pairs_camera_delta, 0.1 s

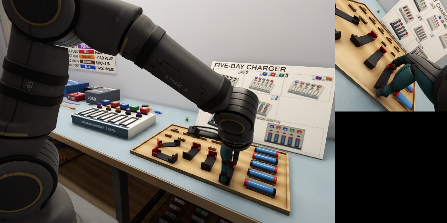R 153 145 468, -3 95 32, 50 -27 83, 73, tips 13 -4 104, 18 83 105, 3 81 105. Base. Camera 1130, 3 -95 -32

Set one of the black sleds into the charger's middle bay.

position x=+0 y=+0 z=+0 grip=-18 thumb thumb_x=+1 thumb_y=+20 thumb_z=+2 index index_x=+0 index_y=-13 index_z=+2 middle middle_x=+0 middle_y=-5 middle_z=+0 | base forward=+0 left=+0 turn_left=+0.0
